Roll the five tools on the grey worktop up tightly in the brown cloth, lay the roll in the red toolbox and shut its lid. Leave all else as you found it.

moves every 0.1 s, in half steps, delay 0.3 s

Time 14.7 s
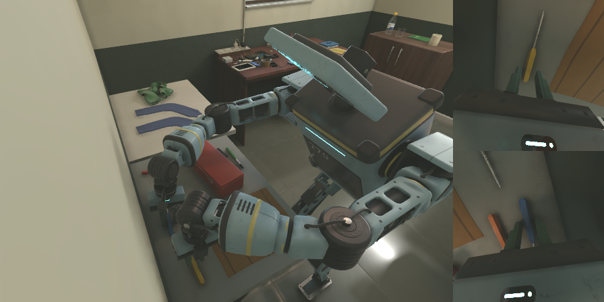C539 R450678370496597477405489469028e492622448 L478667333491599495587511548028e558612317

hold
R496508499500500500500
hold
hold
R498508501500500500494
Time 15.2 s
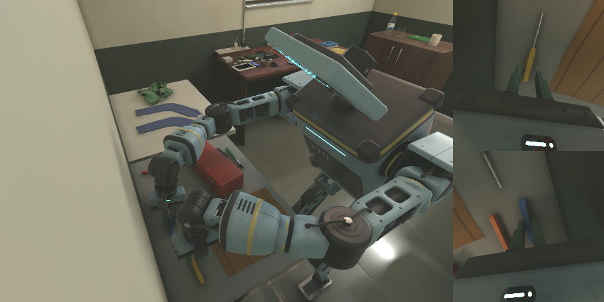C539 R450678370497597477405490470015e492622448 L478667333491599495587511548028e558612317

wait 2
R499480504 L496528501e496506505
R502448509 L494552500500502500500
R507416512e490450522 L494552500
R519406514e492448529 L496538499
R538414513 L500522500
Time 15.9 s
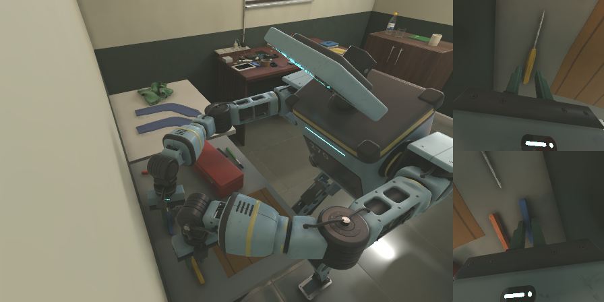C539 R450675371497597477405490470015e492621448 L477672333491599495587510548028e558613318

R560434509501498498500 L500512500500500500481
R581462507503496497500
R596480505503494497500
R605494503501494496500e496494522
R608498502501496496500e498496516
